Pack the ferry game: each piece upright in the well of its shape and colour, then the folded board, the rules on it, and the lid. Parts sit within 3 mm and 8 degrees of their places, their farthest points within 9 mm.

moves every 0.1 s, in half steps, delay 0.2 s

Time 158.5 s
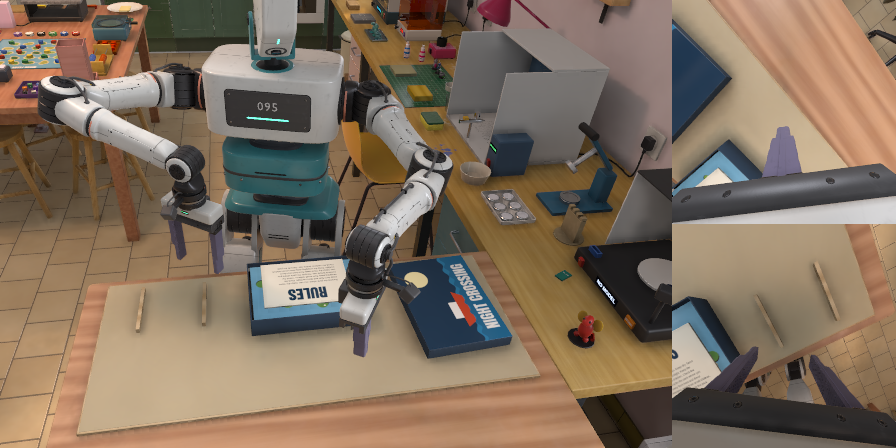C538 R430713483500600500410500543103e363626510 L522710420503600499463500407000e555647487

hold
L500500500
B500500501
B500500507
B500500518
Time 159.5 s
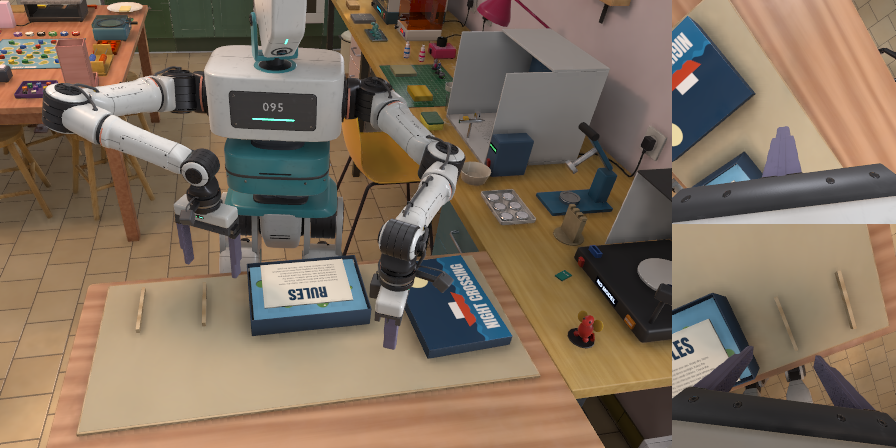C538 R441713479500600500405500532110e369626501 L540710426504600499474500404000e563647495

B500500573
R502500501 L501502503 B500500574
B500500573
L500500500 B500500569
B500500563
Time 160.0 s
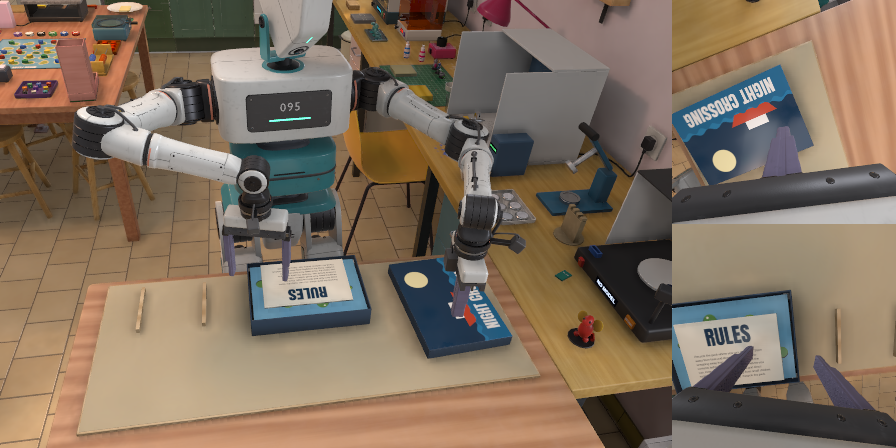C538 R469713475500600500400500506110e393626477 L578710451504600500501500400000e581647523

B500500555
R498500499 B500500545
L498498499 B500500534
B500500521
R498500499 L497500497500500500500 B500500509
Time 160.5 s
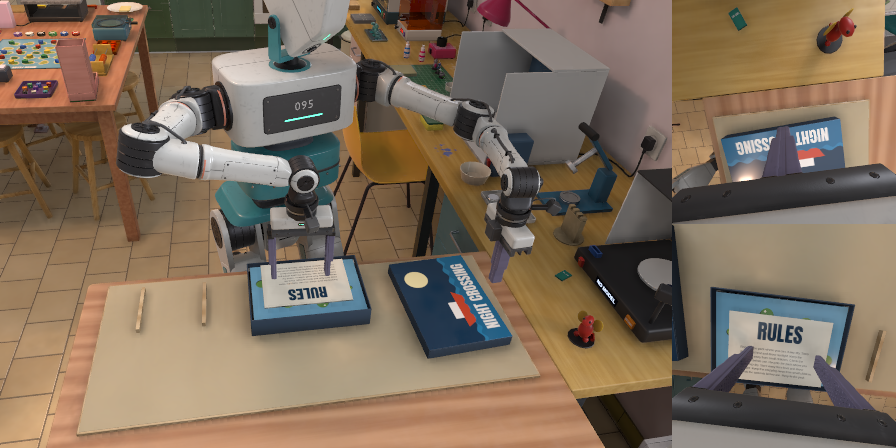C538 R489713477500600500401500486110e418626462 L601710475504600501521500402000e591647550

hold
R498500499
L500500500
hold
hold
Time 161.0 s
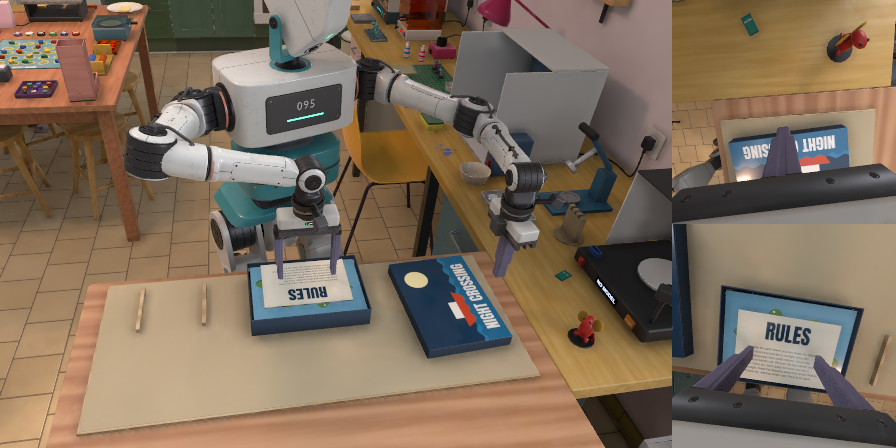C538 R493713478500600500402500482110e422626460 L604710480503600501524500403000e592647554

R496522499
R494540498
R496534499
R501518498
R503508492
R503504486
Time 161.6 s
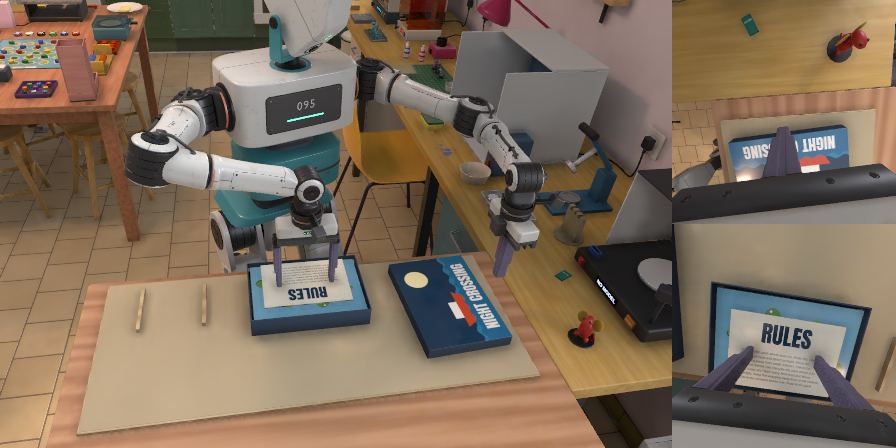C538 R492719477500600500402500482110e422629460 L604710480504600501525500403000e592647554

R503504480
R502504482
R502504490
hold
R501496498
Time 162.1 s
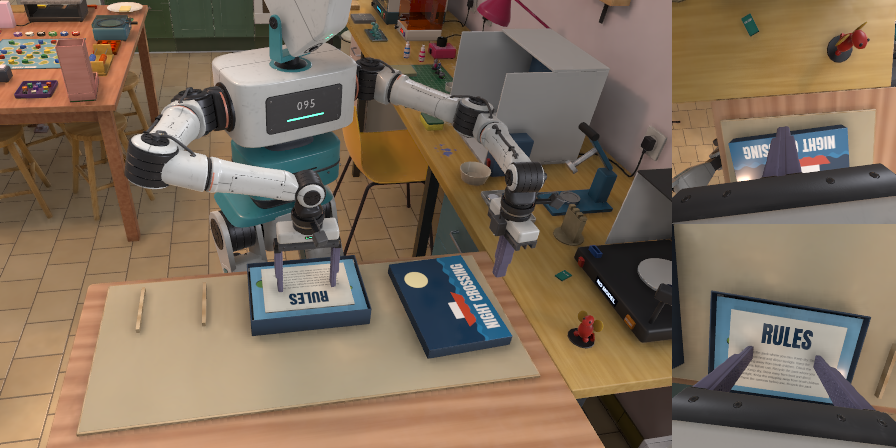C538 R493719474500600500402500482110e422630460 L604710480504600501525500403000e592647554

R501488498
R511480498
R529476496498500499463
R563480491494498500500
R591486489490496498460
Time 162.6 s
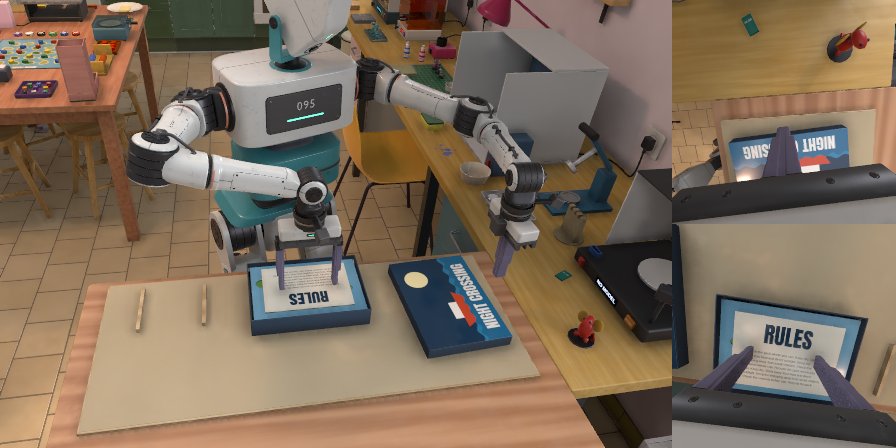C538 R495716473500600500402500482110e423629460 L604710480504600501525500403000e592647554

R609492488486496497500
R618496486485496495460e606496526
R621500484485494495460
R617500483485494495460
R607502486487496495460
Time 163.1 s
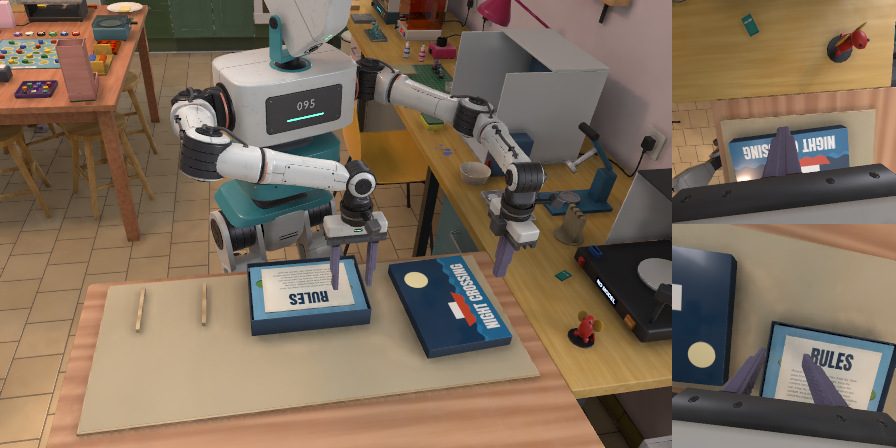C538 R522713470502599489402499478057e446628463 L604710480504600501525500403000e592647554

R593502489489498496474
R569500491492498497500
R545498493495498496500
R522498493
hold
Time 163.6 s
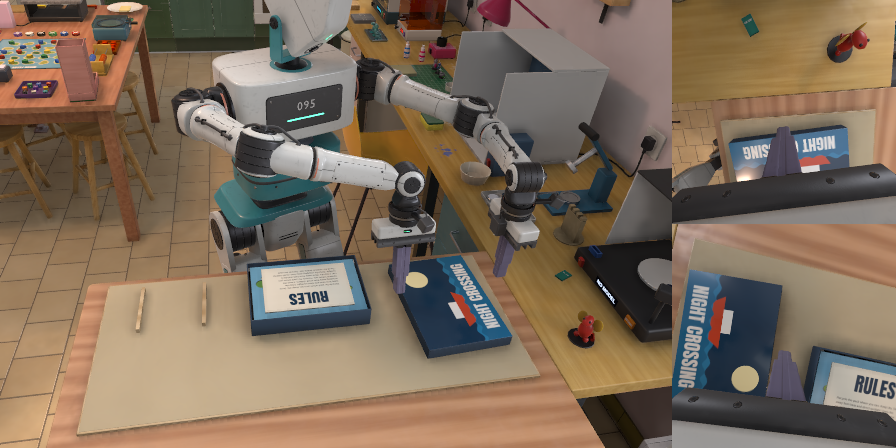C538 R546713467504598481403499476000e469632474 L604710480504600501525500403000e592647554

hold
hold
R500514500 L499518497
R498530499 L495536496
R496546499 L495556496500502500500
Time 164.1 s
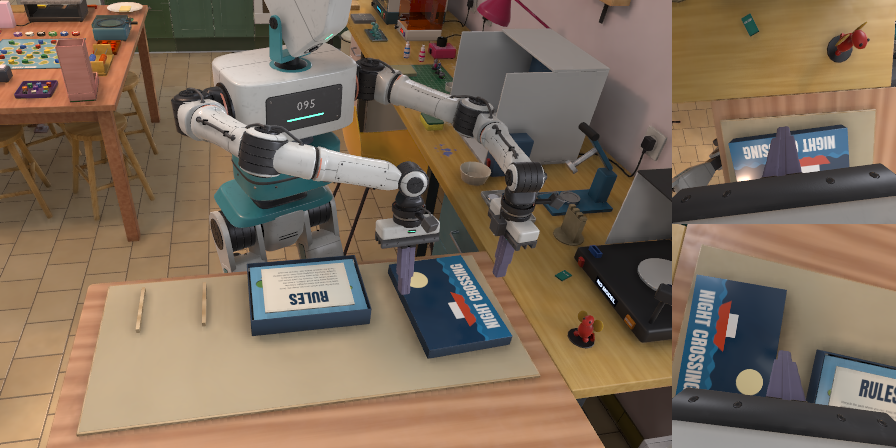C538 R548714466505598480403500475000e471632475 L604711480504600501525500403000e592647554

R495554496 L497566497
R497546497500502500500 L499556497
R498532499 L499538497
R506518502 L492522497
R514508503 L487510495
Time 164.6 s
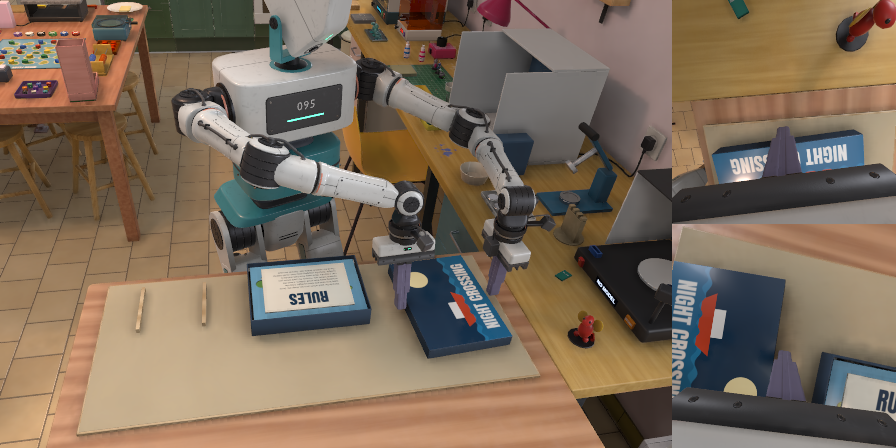C538 R547725465505598480403500476000e471638475 L603725479503600501524500403000e590654553

R516502504 L484502496
R513500505 L486500497
hold
hold
hold
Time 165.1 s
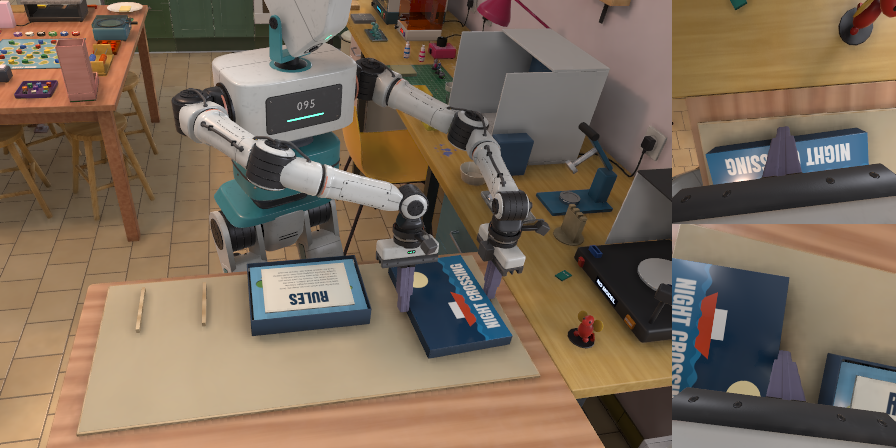C538 R549727466504598479403499477000e474640477 L602727479505600501524500403000e590656553

R508484503 L489484496
R508464503 L489464496
R509442505 L489442496
R509432505 L488432498e504466499
R509440505 L489442496e502470501
R509456505 L489460496e499480496
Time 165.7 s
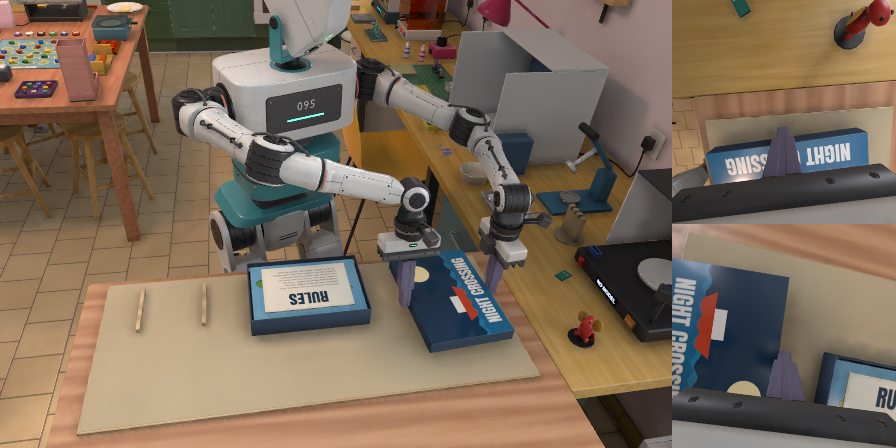C538 R549721466503598479403498477000e474637477 L601720479505600501524500403000e590653553

R509476505 L489478496e499488497
hold
hold
hold
R492494499501492496500 L470496502499496502500
